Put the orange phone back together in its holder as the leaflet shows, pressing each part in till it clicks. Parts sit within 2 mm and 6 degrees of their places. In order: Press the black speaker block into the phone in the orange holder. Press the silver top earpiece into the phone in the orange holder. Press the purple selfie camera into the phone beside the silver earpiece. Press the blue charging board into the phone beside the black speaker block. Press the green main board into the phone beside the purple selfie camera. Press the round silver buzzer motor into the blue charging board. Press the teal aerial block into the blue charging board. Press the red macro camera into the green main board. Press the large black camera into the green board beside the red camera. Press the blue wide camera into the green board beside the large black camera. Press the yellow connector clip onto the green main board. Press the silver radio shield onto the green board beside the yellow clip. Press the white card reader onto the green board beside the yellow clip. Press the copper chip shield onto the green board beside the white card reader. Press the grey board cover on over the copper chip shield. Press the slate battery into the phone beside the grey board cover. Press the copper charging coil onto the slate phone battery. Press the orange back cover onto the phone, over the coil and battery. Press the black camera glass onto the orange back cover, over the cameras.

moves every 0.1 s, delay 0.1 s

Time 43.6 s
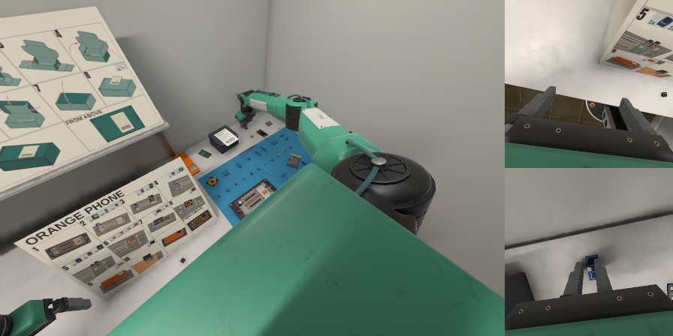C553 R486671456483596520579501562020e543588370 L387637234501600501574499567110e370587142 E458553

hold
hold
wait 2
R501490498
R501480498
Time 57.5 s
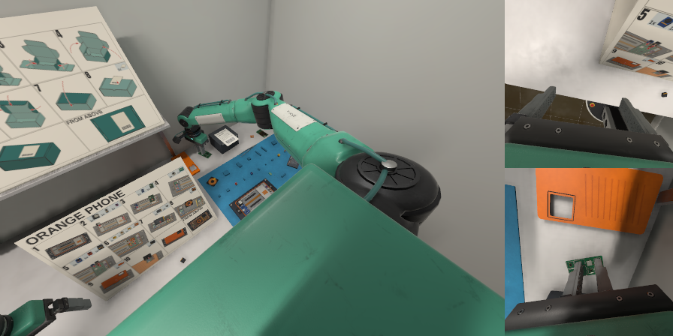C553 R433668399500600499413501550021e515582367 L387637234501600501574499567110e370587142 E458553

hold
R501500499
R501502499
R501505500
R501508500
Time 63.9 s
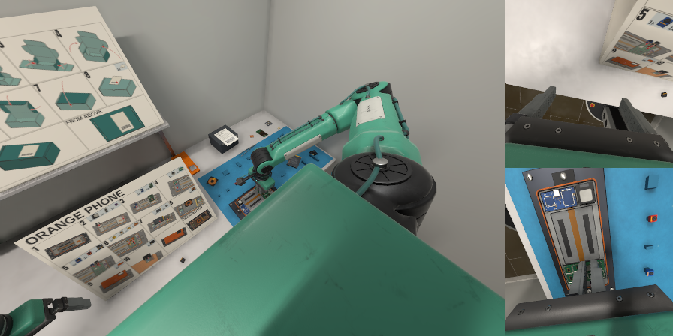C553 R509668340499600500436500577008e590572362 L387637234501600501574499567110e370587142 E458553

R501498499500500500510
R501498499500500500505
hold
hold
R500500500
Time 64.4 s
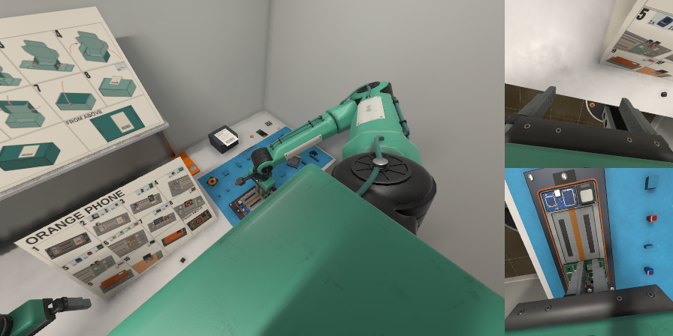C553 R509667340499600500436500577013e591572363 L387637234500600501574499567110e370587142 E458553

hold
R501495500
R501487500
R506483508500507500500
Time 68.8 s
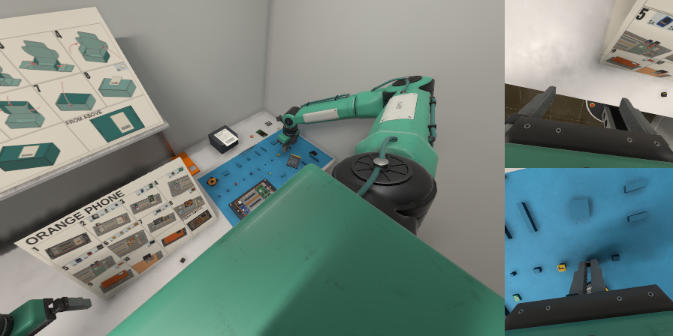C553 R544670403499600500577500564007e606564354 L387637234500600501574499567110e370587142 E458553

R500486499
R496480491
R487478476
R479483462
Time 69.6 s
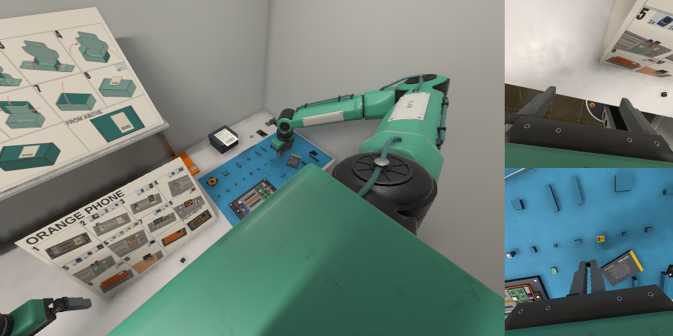C553 R531660380500600501577500564007e609563351 L387637234500600501574499567110e370587142 E458553

R470499447e485505512
R470499447
R471499448
R471500447
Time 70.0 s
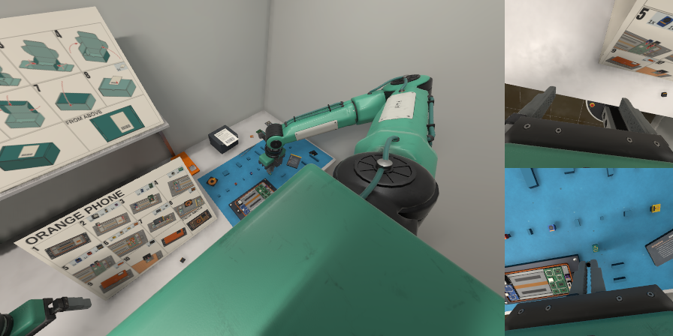C553 R519659360500600501577500564007e603564355 L387637234501600501574499567110e370587142 E458553

R471499447
R471500447
R470500447e454522519
R473501451e452522516
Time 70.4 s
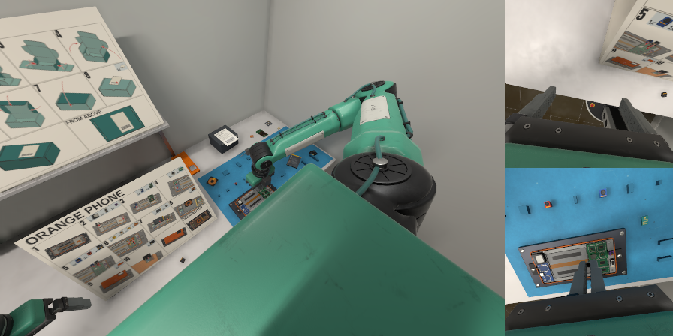C553 R506660336500600501577500564007e590573363 L387637234500600501574499567110e370587142 E458553

R477504458e456523511
R484507470
R491510482
R497509492
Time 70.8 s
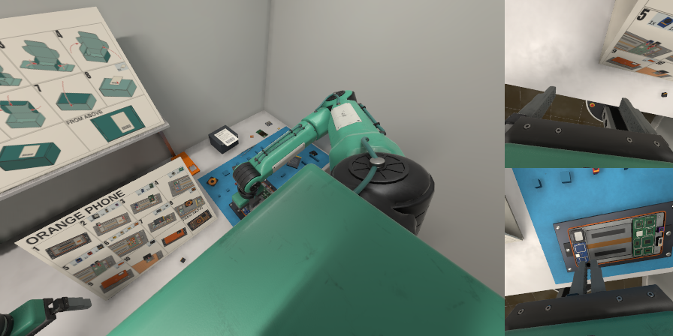C553 R496662318500600500577500564007e571583368 L387637234501600501574499567110e370587142 E458553

R500505497
hold
hold
hold
hold
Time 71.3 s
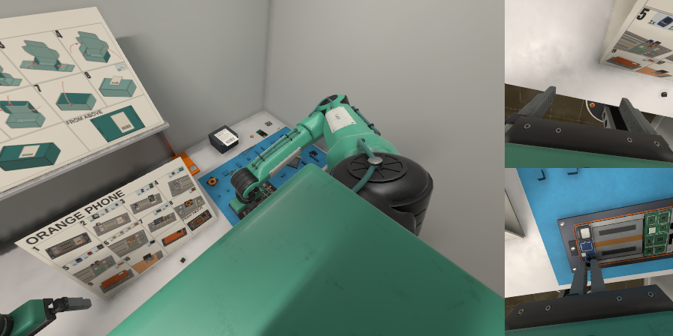C553 R495664316499600500577500564007e569585368 L387637234501600501574499567110e370587142 E458553

hold
R502500501
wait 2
R500499499
hold
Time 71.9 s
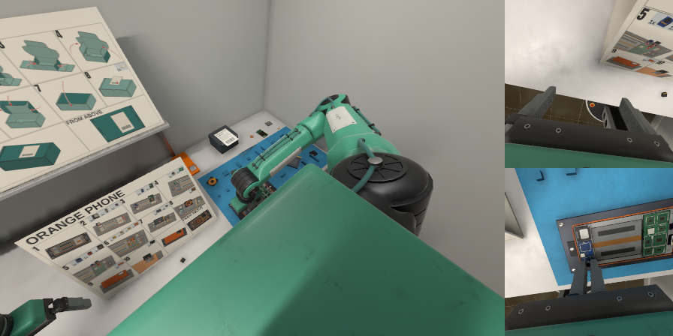C553 R495665317499600500577500564007e569585368 L387637234501600501574499567110e370587142 E458553

R501501499
R501505499
R501508499
R501508499
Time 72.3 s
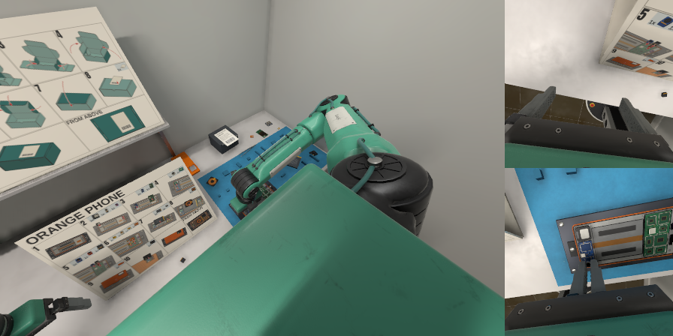C553 R495666317499600500577500564007e569586368 L387637234501600501574499567110e370587142 E458553

R501508499
R501508499
R501509499
hold
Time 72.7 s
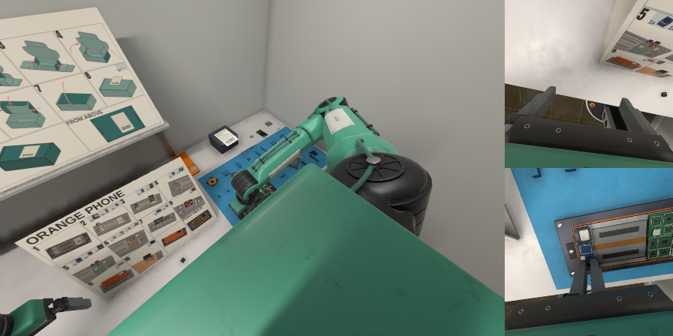C553 R495668317499600500577500564007e568587368 L387637234500600501574499567110e370587142 E458553

hold
R501505499
R501500499
R501499499
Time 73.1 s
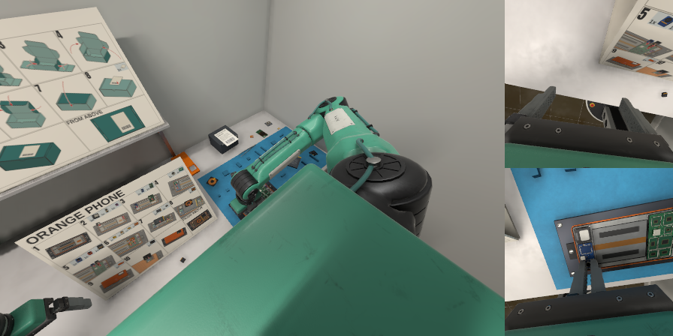C553 R495668317500600500577500564007e568587368 L387637234501600501574499567110e370587143 E458553

R501498499
hold
hold
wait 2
R500500500500500500510
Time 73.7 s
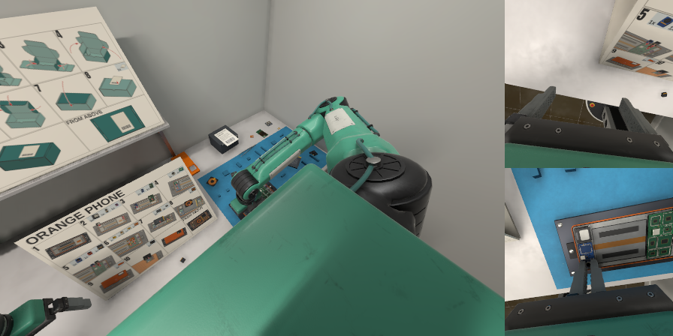C553 R495667317499600500577500564007e569587367 L387637234501600501574499567110e370587142 E458553

R500500500500500500506
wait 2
R501499499
hold
R501498500
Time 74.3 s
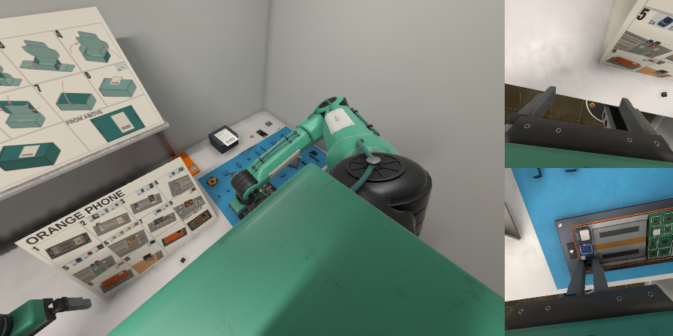C553 R495667317499600500577500564013e569587367 L387637234501600501574499567110e370587142 E458553

hold
hold
R501500499500500500487
hold
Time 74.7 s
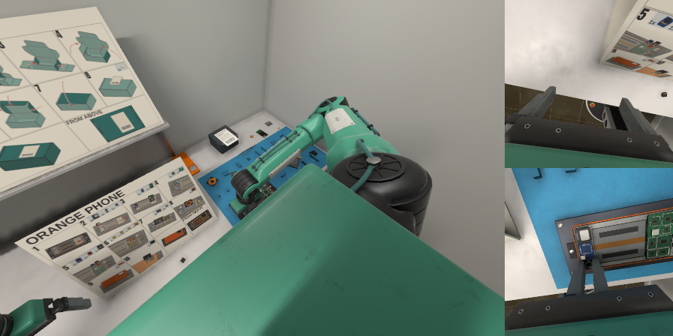C553 R495667317499600500577500564011e569587367 L387637234501600501574499567110e370587142 E458553

hold
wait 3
R501502500
R501505500
R501508500
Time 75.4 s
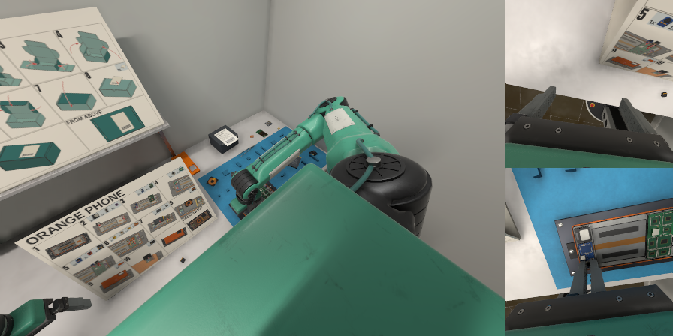C553 R495667317499600500577500564007e569587367 L387637234501600501574499567110e370587142 E458553

R501510499
hold
hold
R501505499e498500501
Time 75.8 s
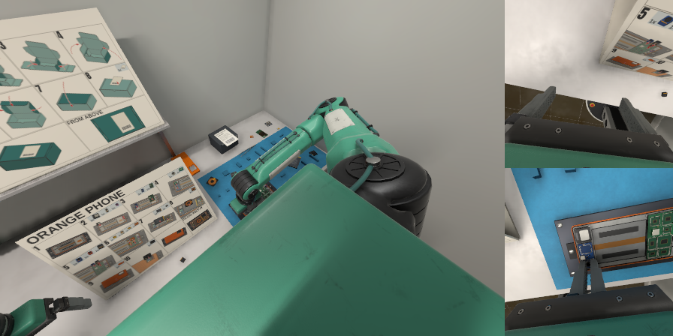C553 R495668317499600501577500564007e568587368 L387637234501600501574499567110e370587143 E458553

R501501499e498497502
R501499499
R501498499
hold
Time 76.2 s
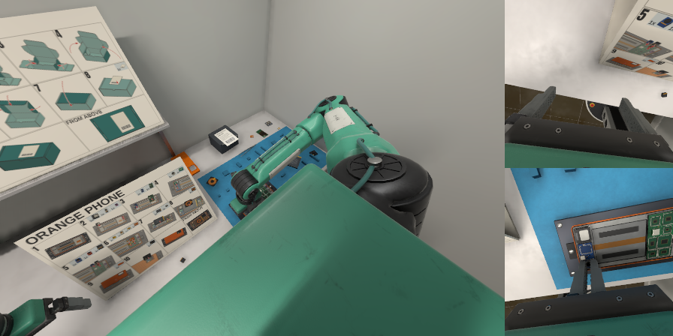C553 R495667317500600500577500564007e568586368 L387637234501600501574499567110e370587142 E458553

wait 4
R501497499
hold
hold
R501497498500500500510
R501497498500500500506
hold
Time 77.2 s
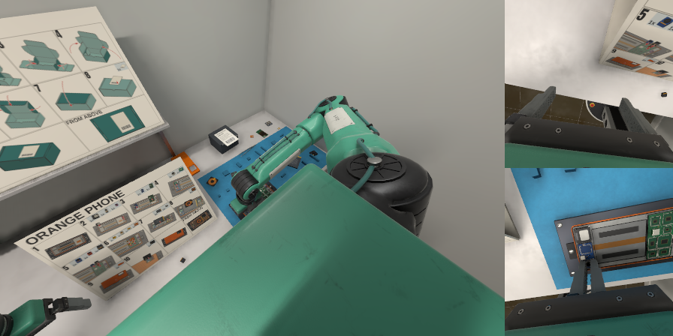C553 R495667316499600500577500564015e568586367 L387637234501600501574499567110e370587142 E458553

hold
R501496501
R501487501
R505484507500493500500
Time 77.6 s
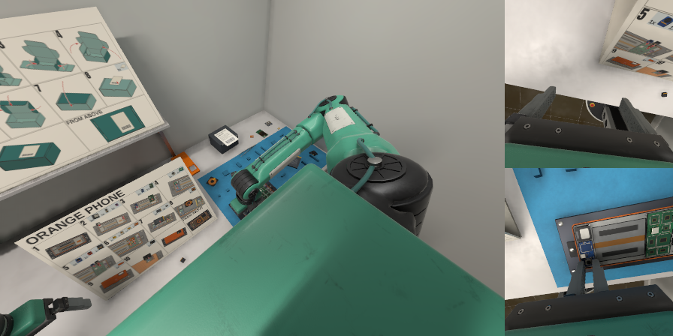C553 R495666316500600500577500564013e568586368 L387637234501600501574499567110e370587142 E458553

R511487519500481500500
R517491529500472500515
R520495536500467500500
R521497538500465500500
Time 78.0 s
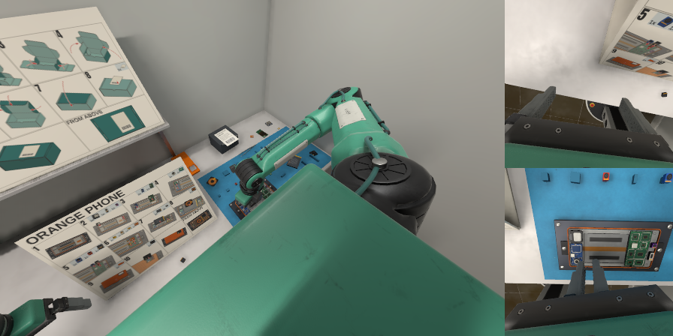C553 R500660326499600500552500585027e581575366 L387637234501600501574499567110e370587142 E458553

R522498539500464500500
R522499539500464500500
R521500538500464500500e524482490
R521499538500463500500
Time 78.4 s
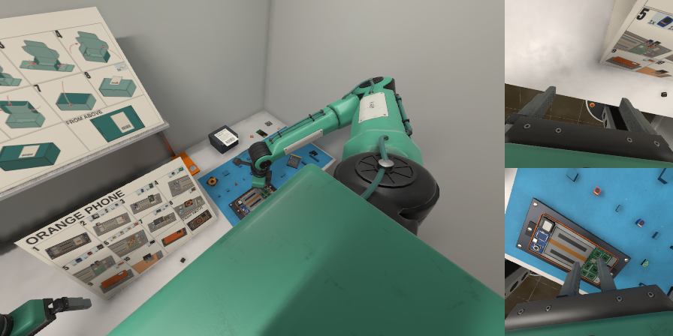C553 R509660344499600499501501600028e594566361 L387637234501600501574499567110e370587142 E458553

R521499538501463500500
R520500536501465500500
R519501534500468500500
R515503526500475500500
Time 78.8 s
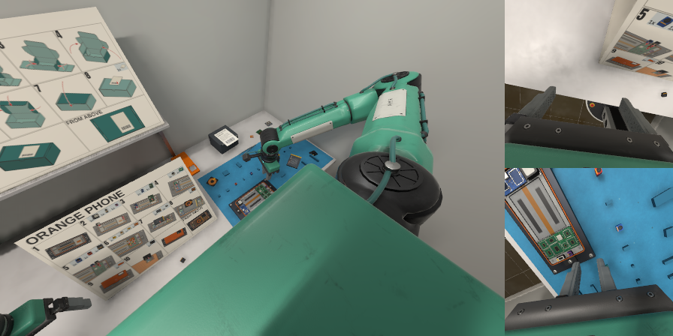C553 R518660360500600499449500586028e602563357 L387637234501600501574499567110e370587142 E458553

R509507516501484500500
R505507508501492500500
R502503502500497500500
hold
